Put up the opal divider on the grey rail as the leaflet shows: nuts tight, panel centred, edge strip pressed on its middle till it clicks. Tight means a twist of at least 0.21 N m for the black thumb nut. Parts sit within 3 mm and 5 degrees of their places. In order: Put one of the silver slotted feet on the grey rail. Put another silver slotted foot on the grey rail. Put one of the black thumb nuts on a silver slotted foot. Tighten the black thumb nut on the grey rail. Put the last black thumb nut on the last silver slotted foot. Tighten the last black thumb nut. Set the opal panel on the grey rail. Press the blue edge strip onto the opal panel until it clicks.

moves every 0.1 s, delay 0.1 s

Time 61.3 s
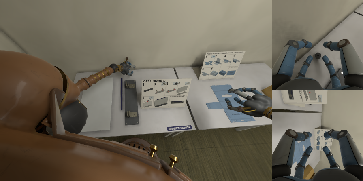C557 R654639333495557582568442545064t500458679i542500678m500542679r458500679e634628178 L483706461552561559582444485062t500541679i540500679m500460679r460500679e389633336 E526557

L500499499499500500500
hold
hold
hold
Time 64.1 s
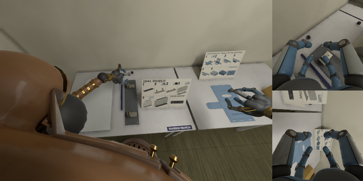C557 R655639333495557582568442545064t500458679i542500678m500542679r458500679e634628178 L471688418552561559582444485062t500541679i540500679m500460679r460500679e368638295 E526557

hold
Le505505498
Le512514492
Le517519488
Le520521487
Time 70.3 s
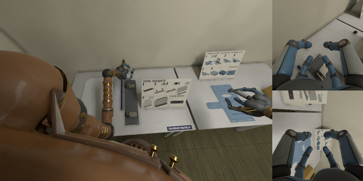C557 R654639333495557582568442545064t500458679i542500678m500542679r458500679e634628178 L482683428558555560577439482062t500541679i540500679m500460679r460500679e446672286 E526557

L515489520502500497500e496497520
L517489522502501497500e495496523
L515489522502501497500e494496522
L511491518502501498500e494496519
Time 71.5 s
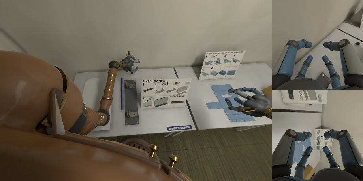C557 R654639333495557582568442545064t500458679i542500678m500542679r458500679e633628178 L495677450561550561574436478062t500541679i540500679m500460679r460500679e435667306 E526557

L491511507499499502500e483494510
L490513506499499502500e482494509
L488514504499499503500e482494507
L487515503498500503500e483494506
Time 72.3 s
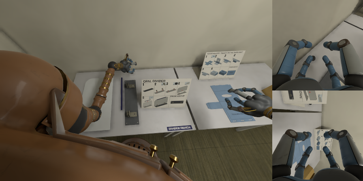C557 R654639333495557582568442545064t500458679i542500678m500542679r458500679e633628178 L486690455556556561579441482062t500541679i540500679m500460679r460500679e421663311 E526557

L487513498498499502500e487496503
L488512498498499501500e489496502
L490510498498500501500e491496503
L492508498499500501500e494497503
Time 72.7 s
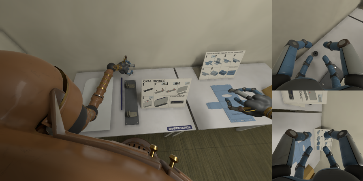C557 R654639333495557582568442545064t500458679i542500678m500542679r458500679e634628178 L480697454553560560581443485062t500541679i540500679m500460679r460500679e415661312 E526557

L494505498499500501500e495498502
L497502498e497498502
Le499499502
hold
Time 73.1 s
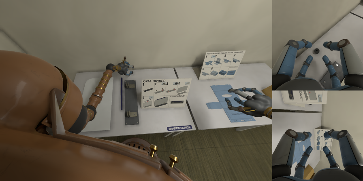C557 R654639333495557582568442545064t500458679i542500678m500542679r458500679e634628178 L478699454553562559582444486062t500541679i540500679m500460679r460500679e414660311 E526557

hold
hold
L502505503
L505512508
L510521515
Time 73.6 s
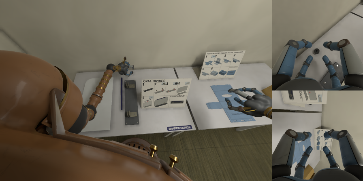C557 R654639333495557582568442545064t500458679i542500678m500542679r458500679e634628178 L480702456553562559582444486062t500541679i540500679m500460679r460500679e414660314 E526557

L512528519501499501500e503490525
L513530518
L509526514
L505520507
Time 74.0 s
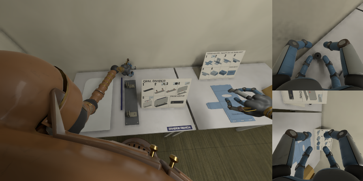C557 R654639333495557582568442545064t500458679i542500678m500542679r458500679e634628178 L485713463552562559582445486062t500541679i540500679m500460679r460500679e415656321 E526557

L501514501
L500508499
L499504499
hold
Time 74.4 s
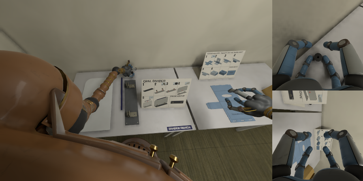C557 R654639333495557582568442545064t500458679i542500678m500542679r458500679e634628178 L486718465552561560582445486061t500541679i540500679m501461678r461501678e418656325 E526557

Lm499498501r498498501
Lr497498501
Lm498497501
Lr496497501
L500500499m498496501
L500498499m497496501
L500496499m498496501r496497501
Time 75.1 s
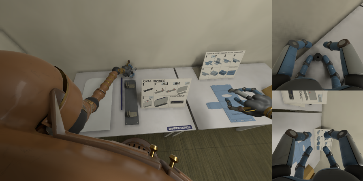C557 R654639333495557582568442545064t500458679i542500678m500542679r458500679e634628178 L486718465552562559582445486061t500541679i540500679m501461679r461501678e418655325 E526557

L499495498m498497501r496498501
hold
L499498499m501501500r501501500
Lm501502499
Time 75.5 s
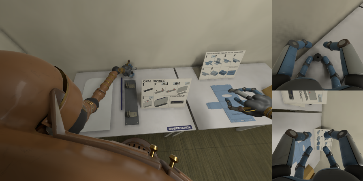C557 R654639333495557582568442545064t500458679i542500678m500542679r458500679e634628178 L486717464552562560582445486064t500541679i540500679m498457680r457498679e418656324 E526557

Lm501502499
Lt500497500i497500500m501504500r504501500
Lt500495500i495500500m501507500r506501500
Li495500500m500505500r506501500
Lt500495500i495500500m500506500r506500500
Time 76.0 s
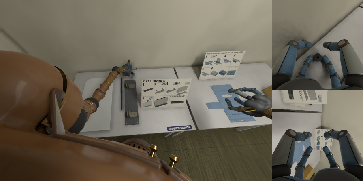C557 R654639333495557582568442545064t500458679i542500678m500542679r458500679e634628178 L486717464552562559582445486057t500538679i538500679m500462679r461500679e418656324 E526557

Lt500495500i495500500m500505500r506500500
Lt500499500i499500499m500502499r502500499
Lt500495497i491500496m500510495r510500495
Lt500489494i482500491m499519490r520499490
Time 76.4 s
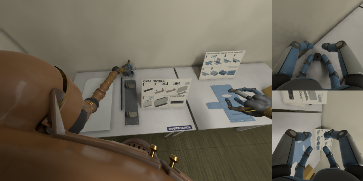C557 R654639333495557582568442545064t500458679i542500678m500542679r458500679e634628178 L486717464552562560582445486047t500533679i533500679m501466679r466501680e418656324 E526557

Lt500483491i475500486m499527485r527499485
Lt500484491i476500485m496529483r530497482
Lt500491495i487500493m493523487r524494486
Lt500500501i500500501m489515492r517491491
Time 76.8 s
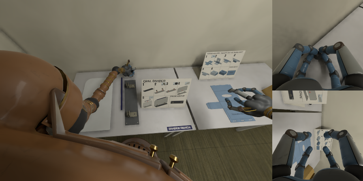C557 R654639333495557582568442545064t500458679i542500678m500542679r458500679e634628178 L486717464552562560582445486018t500516669i508500665m511479672r478509673e418656324 E526557

Lt500505504i506500506m489510496r511490495
Lt500516509i530500516m491487507r488492507
L499500499t500515508i534500517m489485508r486491508
Li520500509m489486506r487489506
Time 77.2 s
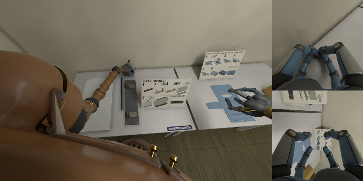C557 R654639333495557582568442545064t500458679i542500678m500542679r458500679e634628178 L486717464552562559582445486026t500522674i516500672m509476675r475507675e418656324 E526557

L500500499t500503502i502500501m491493503r493492503
L500500499i495500498m497501500r501498500
L499501499m501505498r504502498
Lm502506498r506503498
